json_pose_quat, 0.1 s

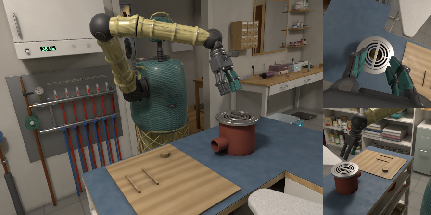R 686 90 267, 41 12 -91, 26 -96 -1, 60. Camera 1431 -457 465, -92 29 -28, 32 94 -8
{"arm": {"position": [0.686, 0.090, 0.267], "rotation": [0.031, -0.968, -0.129, -0.215], "gripper": 0.060}}

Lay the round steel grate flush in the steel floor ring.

{"arm": {"position": [0.676, 0.087, 0.280], "rotation": [0.031, -0.968, -0.129, -0.213]}}
